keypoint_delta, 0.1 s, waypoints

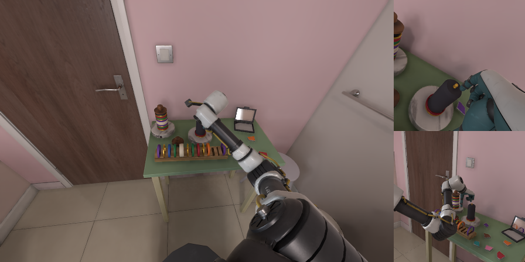R 56 456 615, -5 99 14, -2 -14 99, 56, tips 15 -2 125, 15 95 126, 6 44 74, -10 40 66, -22 39 59. Head -41 38. Camera 650, 3 66 75, 100 -4 0

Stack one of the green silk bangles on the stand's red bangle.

R476506478527500501525499501t500500500m500500499r500500500l500500498 E502499
